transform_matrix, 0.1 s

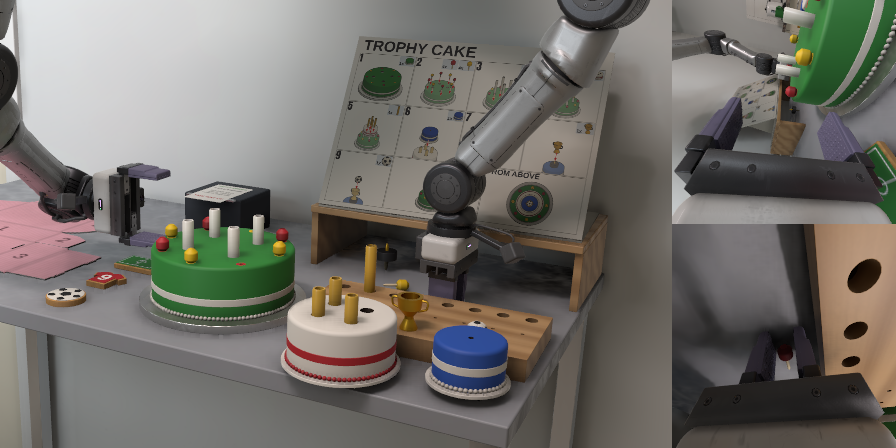R -76 -296 14, 0 0 -100, -70 71 0, 25. L 148 96 110, -64 -77 0, 0 0 -100, 94. Base. Camera -1219 235 465, 92 -29 -26, -29 -96 4
right matrix: -0.714 -0.700 -0.003 -0.076 -0.700 0.714 -0.003 -0.296 0.004 0.000 -1.000 0.014; gripper: 0.025
left matrix: -0.767 -0.001 -0.641 0.148 0.641 0.000 -0.767 0.096 0.001 -1.000 0.000 0.110; gripper: 0.094
base: 0.000 0.000 0.000

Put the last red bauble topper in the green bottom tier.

right matrix: -0.714 -0.700 0.005 -0.076 -0.700 0.714 -0.002 -0.296 -0.002 -0.005 -1.000 0.014; gripper: 0.021
